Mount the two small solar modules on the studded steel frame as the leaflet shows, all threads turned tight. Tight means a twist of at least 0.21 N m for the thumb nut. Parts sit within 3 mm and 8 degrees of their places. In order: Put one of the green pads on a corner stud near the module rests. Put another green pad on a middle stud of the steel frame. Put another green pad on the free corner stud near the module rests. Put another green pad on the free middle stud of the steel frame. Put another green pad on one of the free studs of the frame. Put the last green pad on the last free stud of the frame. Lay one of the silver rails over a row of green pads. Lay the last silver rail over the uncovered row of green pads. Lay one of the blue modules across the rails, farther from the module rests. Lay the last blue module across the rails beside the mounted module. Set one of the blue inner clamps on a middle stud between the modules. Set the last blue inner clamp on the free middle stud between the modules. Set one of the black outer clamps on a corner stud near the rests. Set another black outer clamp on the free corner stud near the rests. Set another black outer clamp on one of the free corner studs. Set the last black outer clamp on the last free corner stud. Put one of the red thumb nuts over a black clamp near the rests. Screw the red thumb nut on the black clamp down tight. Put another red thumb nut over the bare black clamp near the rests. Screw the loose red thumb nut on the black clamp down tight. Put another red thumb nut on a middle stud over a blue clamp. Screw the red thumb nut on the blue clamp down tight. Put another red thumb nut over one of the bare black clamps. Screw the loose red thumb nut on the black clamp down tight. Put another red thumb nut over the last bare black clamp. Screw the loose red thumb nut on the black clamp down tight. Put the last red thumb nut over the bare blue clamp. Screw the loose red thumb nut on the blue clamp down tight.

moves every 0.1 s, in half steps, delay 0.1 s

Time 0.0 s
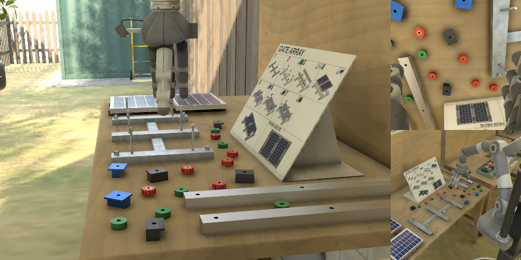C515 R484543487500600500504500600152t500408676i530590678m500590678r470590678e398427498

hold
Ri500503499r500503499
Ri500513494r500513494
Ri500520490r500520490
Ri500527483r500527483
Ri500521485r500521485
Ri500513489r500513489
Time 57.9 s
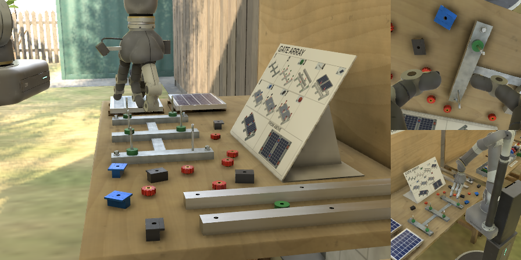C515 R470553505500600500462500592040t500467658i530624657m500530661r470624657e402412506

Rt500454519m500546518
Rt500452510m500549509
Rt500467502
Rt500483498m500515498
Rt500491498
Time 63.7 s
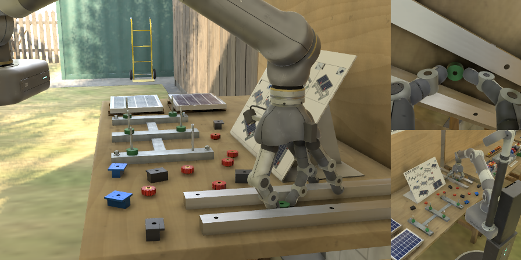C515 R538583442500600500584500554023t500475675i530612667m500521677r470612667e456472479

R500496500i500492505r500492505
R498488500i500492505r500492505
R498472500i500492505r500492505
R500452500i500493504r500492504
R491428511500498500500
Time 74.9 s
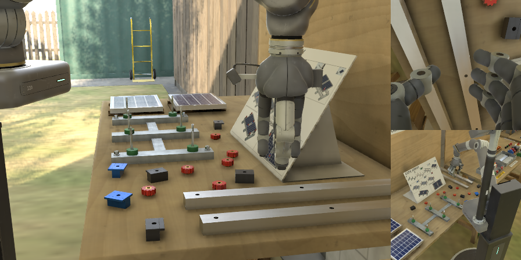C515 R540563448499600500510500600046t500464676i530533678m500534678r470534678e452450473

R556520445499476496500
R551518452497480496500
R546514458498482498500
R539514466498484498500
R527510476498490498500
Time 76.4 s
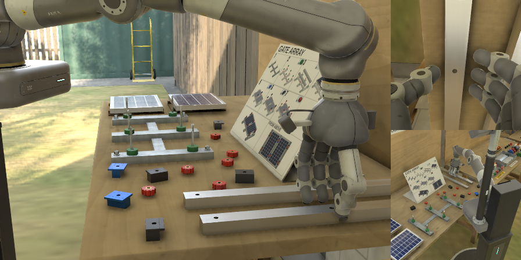C515 R557580431500600500485500599046t500464676i530533678m500534678r470534678e468490470

R500512500
hold
hold
Rt500508500i500492500m500492500r500492500
Rt500512500i500489500m500488500r500488500
Rt500511500i500489500m500488500r500488500
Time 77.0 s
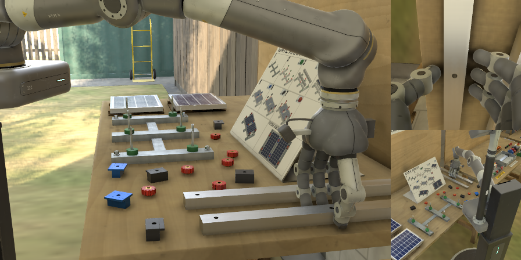C515 R557582431500600500485500599043t500466676i530532678m500532678r470532678e468492469

Rt500505498i500498499m500497499r500498499
R500500500t500513495i500496498m500496498r500496498
Rt500522490i500491496m500491496r500491496
Rt500523490i500489496m500488496r500489496
Rt500524491i500487496m500486496r500487496
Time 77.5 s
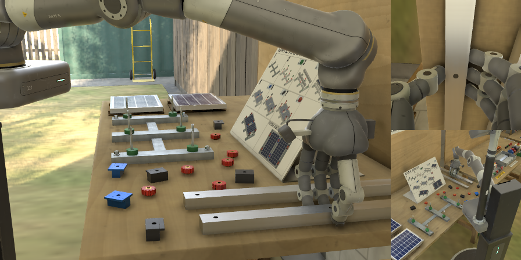C515 R557582431500600500485500599027t500474675i530525677m500524678r470524677e468492469

Rt500523491
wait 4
R500496500
hold
R500496500498500500500
hold
hold
R500490498
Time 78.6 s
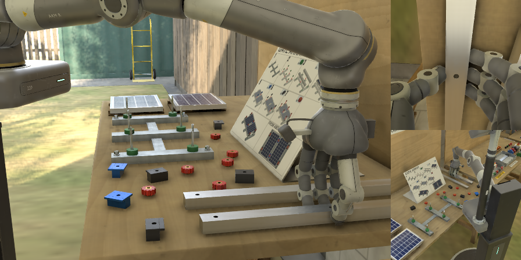C515 R557582431500600500485500599026t500475674i530524677m500524678r470524677e468492470

R500480500
R498462502
R495446505500502500500
R485450519500506500500
R473464535500512500500
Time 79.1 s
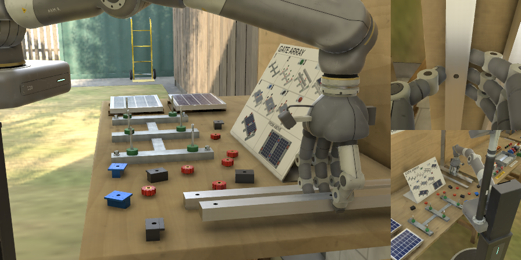C515 R556575431500600499485501599026t500475674i530524677m500524678r470524677e467486470

R468472541500514500500
R466472544502514500500
R456474557502518502500
R444476571500524502500
R436472583500526500500
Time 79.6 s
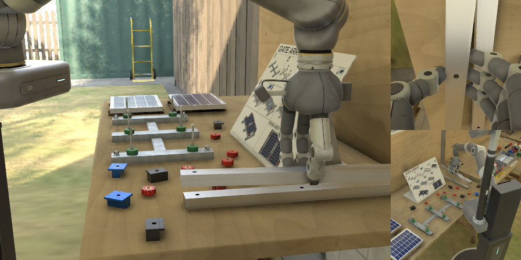C515 R547567443500600500499500600026t500475674i530524677m500524678r470524677e459463471

R429470592502530500500
R426470596502532502500
R424472601500532502500
R424474601500532502500e453430548
R423478601502532502500
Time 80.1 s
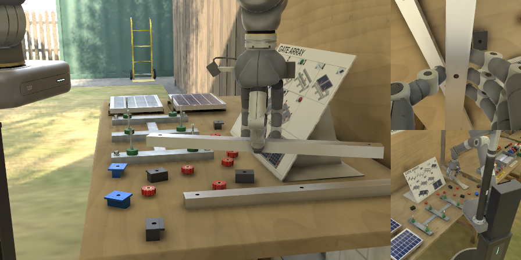C515 R528560468501600499528501596026t500475674i530524677m500524678r470524677e446437482

R422480599502532502500
R424482601502532502500
R425484603502534502500
R424488601500534502500
R422490601500532502500
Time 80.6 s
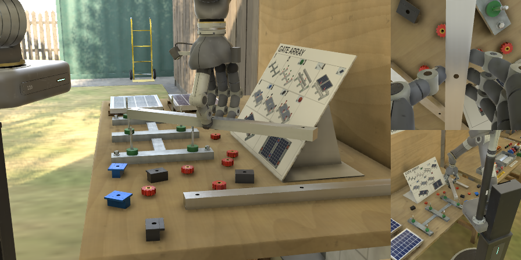C515 R507555496501600499557500583026t500475674i530524677m500524678r470524677e432421498

R423492601502532502500t500522492i500487496m500485495r500486496
R423494601502534502500
R424494601502534502500
R424496601502532502500
R424498601500532502500
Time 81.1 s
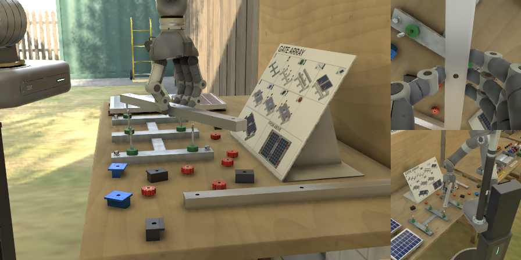C515 R485554525501600500580500560026t500474675i530524677m500524678r470524678e418413512

R424500601500534502500
R424500601502534502500
R424500599502532500500
R428502594502530500500
R441502578502526502500
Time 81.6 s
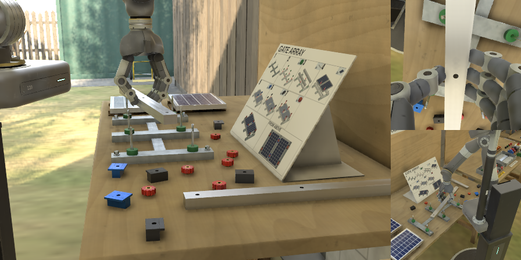C515 R464554553501600499595500532026t500474675i530524677m500524678r470524678e408409522

R460502555500518502500
R478500530500512502500
R492498511
hold
hold
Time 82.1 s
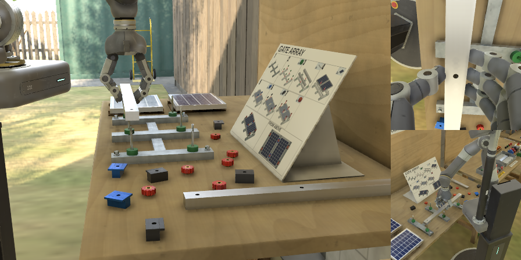C515 R453555566500600499599500517026t500474675i530524677m500524678r470523678e406409526

R500498500
hold
R500498500
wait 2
R500506500502500500500
R500514500504502499500
